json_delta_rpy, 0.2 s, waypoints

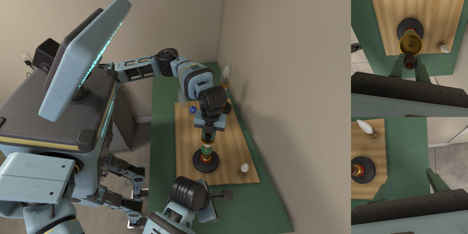R 502 -251 954, 40 8 -91, 16 -99 -1, 76. L 523 -11 1025, 0 0 -100, 95 -30 0, 25. Base. Camera 419 -413 1598, -3 68 -74, 100 -4 -8

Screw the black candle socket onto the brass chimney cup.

{"right": {"position": {"x": 0.0, "y": 0.0, "z": -0.2}}, "left": {"position": {"x": 2.4, "y": 11.7, "z": -4.0}, "grip": 0.15}}
